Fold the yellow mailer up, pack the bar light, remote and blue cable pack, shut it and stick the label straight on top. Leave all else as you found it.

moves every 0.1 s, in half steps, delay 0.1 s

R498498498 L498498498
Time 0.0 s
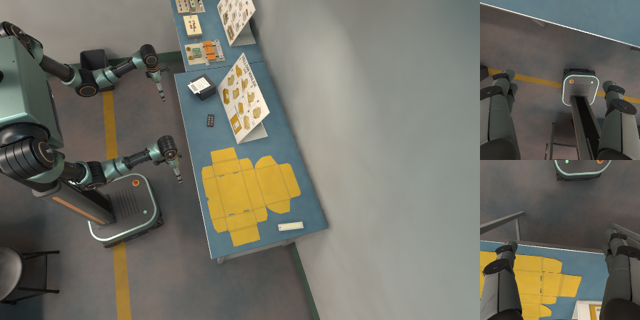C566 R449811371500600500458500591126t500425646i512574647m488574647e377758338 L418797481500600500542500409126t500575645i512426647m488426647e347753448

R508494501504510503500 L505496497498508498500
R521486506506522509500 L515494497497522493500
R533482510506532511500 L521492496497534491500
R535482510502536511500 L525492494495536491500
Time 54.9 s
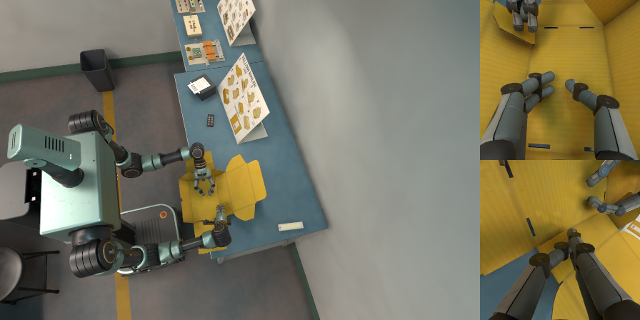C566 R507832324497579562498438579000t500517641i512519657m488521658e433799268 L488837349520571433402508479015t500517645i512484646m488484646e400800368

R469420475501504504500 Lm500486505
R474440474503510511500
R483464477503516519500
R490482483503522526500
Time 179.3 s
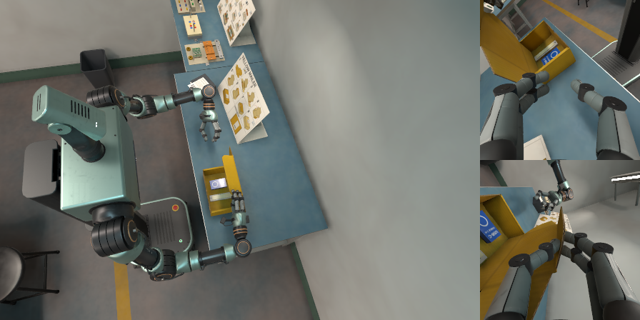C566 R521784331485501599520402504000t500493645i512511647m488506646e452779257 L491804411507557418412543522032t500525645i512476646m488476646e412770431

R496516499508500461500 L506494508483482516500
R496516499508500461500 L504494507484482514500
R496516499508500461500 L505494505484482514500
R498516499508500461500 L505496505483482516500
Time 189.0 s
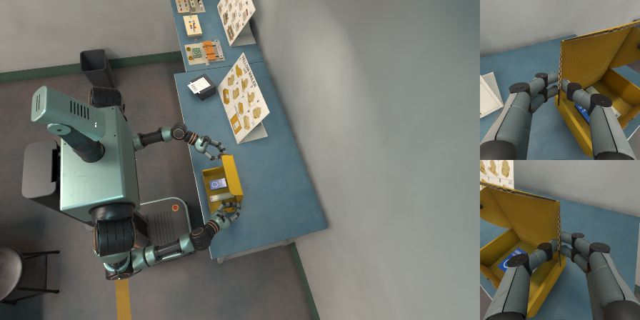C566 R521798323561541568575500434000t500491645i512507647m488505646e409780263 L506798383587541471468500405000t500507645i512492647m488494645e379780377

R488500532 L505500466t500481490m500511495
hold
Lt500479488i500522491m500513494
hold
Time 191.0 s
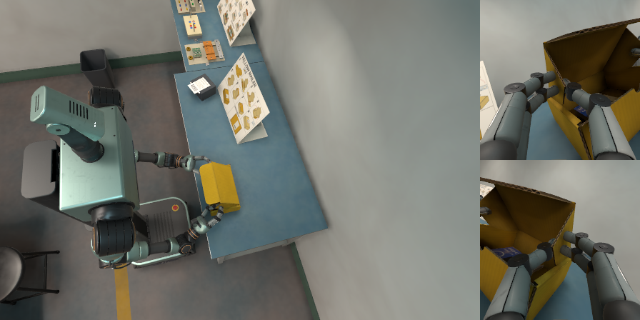C566 R504815323566470568556459428001t500490646i512512648m488506646e409780268 L490816376591469473487540409001t500507645i512486648m488492645e381781378

hold
hold
R501504498t500517491i500482493m500487494
Rt500507497i500493498m500495498
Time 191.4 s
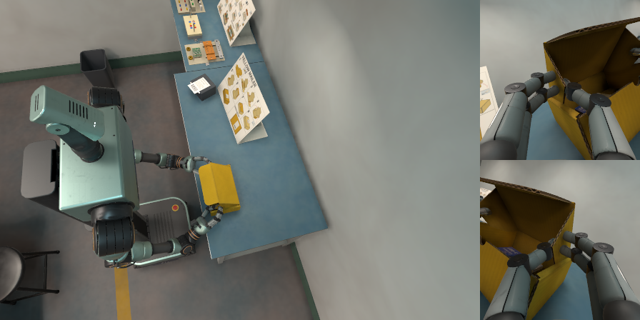C566 R504815323566469568555459428001t500490646i512512648m488506646e409780268 L490816376591468473487540409001t500507645i512486648m488492645e381781378

R501504496t500499500i500501500m500501500
Rt500498500i500502500m500502500
R503504495t500497499i500504500m500504500
R498504493t500497499i500505500m500505500
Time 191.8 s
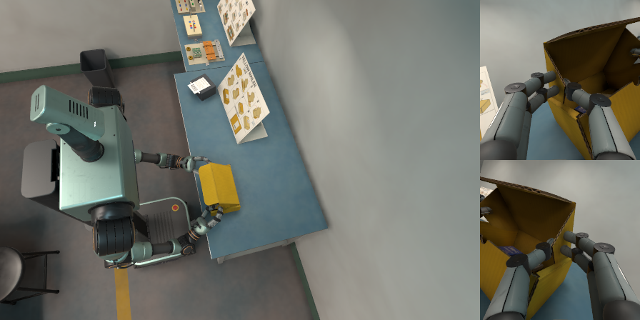C566 R504816323565469569556458429006t500487646i512514648m488508646e409780267 L490816376591468473487540409001t500507645i512486648m488492645e381781378

R475502485497500503500t500489499i500510499m500512500
R450500477496500507500t500495499i500501499m500505500
R449488466495500511500t500490499i500506499m500511500 L501504498
R460480456496500514500t500486500i500512500m500516500
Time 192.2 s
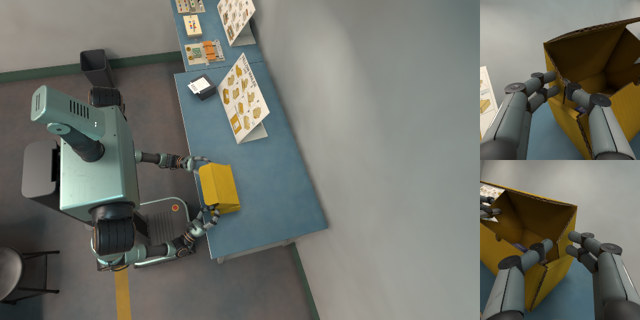C566 R496815319567475570559459430022t500479645i512520647m488517646e400777263 L490816376591468473487540409001t500507645i512486648m488492645e381781378

R473472443496500515500t500486500i500514500m500516500
R484468436495500517500t500498500i500503500m500504500
R491460440495500519500t500495500i500506499m500506500
R493454449495498519500t500488500i500512499m500513500
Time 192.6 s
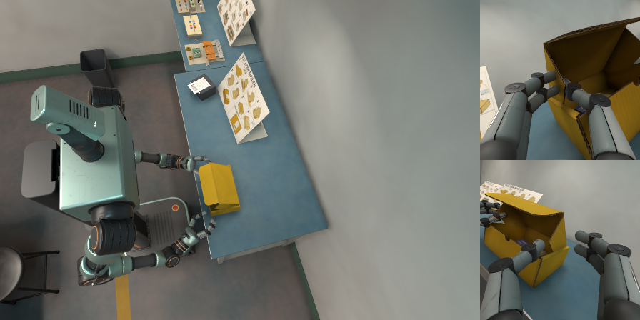C566 R492809307569487571564464432044t500469645i512530647m488530647e391769248 L490816375591468473487540409001t500507645i512486648m488492645e381781378

R497448464493488521500t500479500i500521500m500522500
R500444477488478522500t500477500i500526500m500526500
R504442491486474523500t500479500i500522500m500522500
R508442502485474525500t500486500
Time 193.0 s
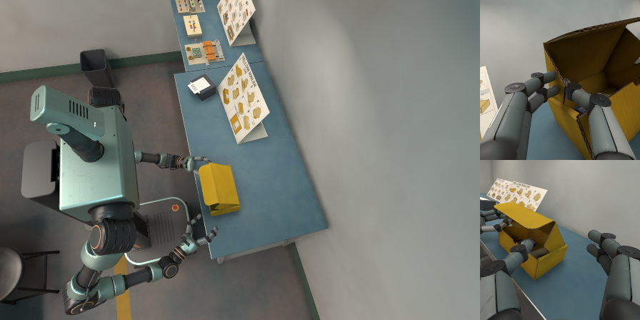C566 R491798302559503580577470444097t500443646i512557647m488557647e394758227 L490816375591468473487540409001t500507645i512486648m488492645e381781378

R512446518487474526500
R515454529488474524500
R519468532488476522500
R519480532486478521500
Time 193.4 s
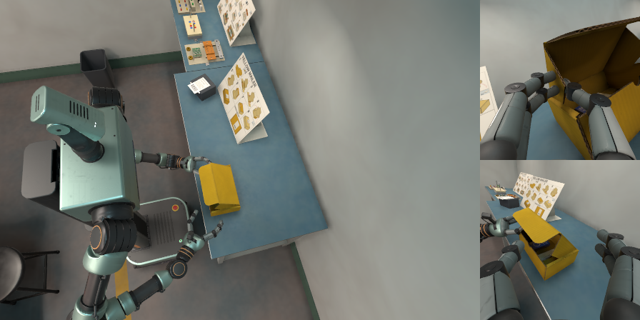C566 R494790307542520589590480462109t500436646i512563647m488563647e409751212 L491816375591468473487540409001t500507645i512486648m488492645e381781378

R521486539486476523500
R524490543485474525500
R529496549485474525500
R532500554483474527500
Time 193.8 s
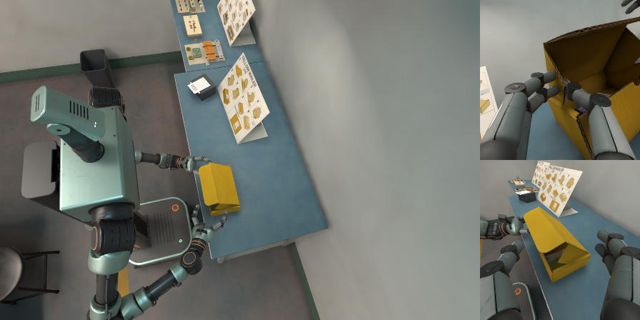C566 R498788315521534592598492481110t500436646i512563647m488563647e419763220 L491816375591468473487540409001t500507645i512486648m488492645e381781378

R531500556483474527500
R530500553483474525500
R526500550485474525500
R523502545485472525500
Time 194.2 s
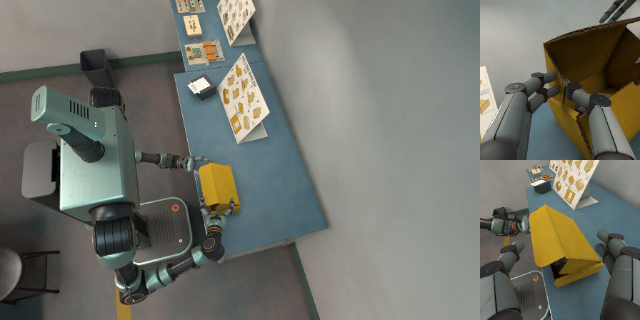C566 R504789326497546589600509499110t500436646i512563647m488563647e434779245 L491816375591468473487540409001t500507645i512486648m488493645e381781378

R522510543483472525500
R524518543483472525500
R516534533483472525500
R510548517483472525500
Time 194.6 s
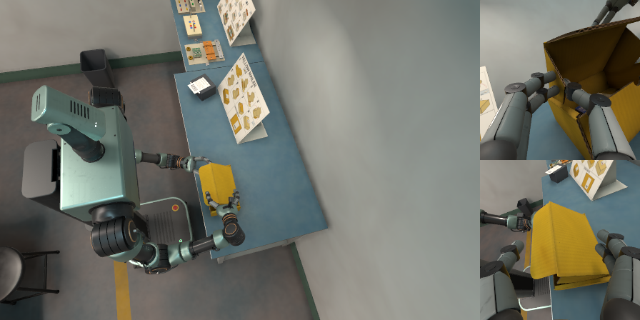C566 R508793335471552580595527516110t500436646i512563647m488563647e450781267 L491816375591468473487540409001t500507645i512487648m488493645e381781378

R503540505489480518500
hold
hold
hold
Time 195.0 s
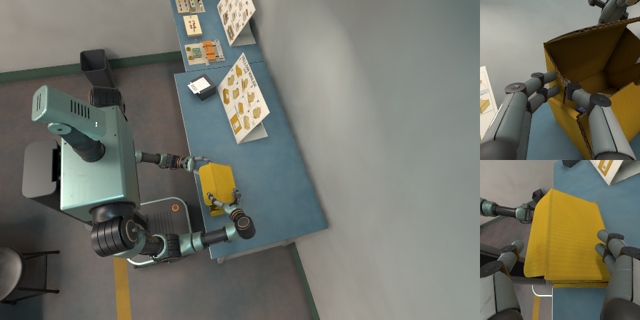C566 R508798336460553575590536523110t500436646i512563647m488563647e455780272 L491816375591468473487540409001t500507645i512487648m488493645e381781378

R499500498498500499500
hold
R498502499t500501500i500499500m500499500 Lt500487493i500515494m500509497
R498510499 L498504501t500497499i500504499m500502499
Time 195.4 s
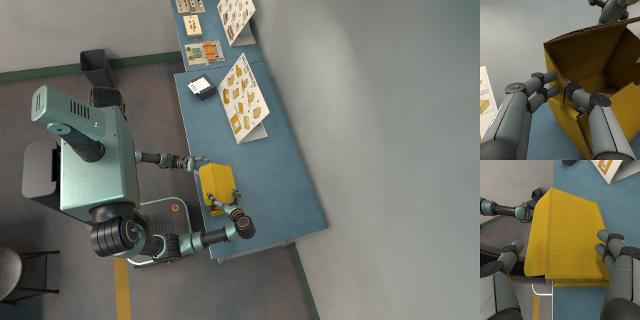C566 R508798335460554574590536523109t500436646i512563647m488563647e455780272 L491816375591468472487540409001t500508646i512487648m488493645e381781378

R496520499t500501500 Lt500501500i500499500m500499500
R497526497501502498500 L497504503t500502500i500497500m500497500
R497528497 Lt500503499i500496500m500496500
R497528497 L498504506t500507499i500495499m500494500
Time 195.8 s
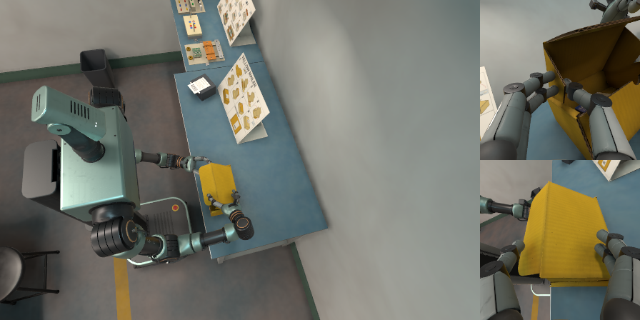C566 R508803335461554575591535522108t500437646i512562647m488562647e454780272 L491816375591468472486541410006t500510646i512484648m488490645e381781379

R496522499 L491502504502500501500t500514499i500492499m500489501
R498512501t500499500 L471502501501500504500t500515499i500496499m500491501
R498508499t500503500i500498500m500498500 L451500498500500506500t500513500
R496506499501500496500t500508501i500495501m500495501 L444490500498500508500
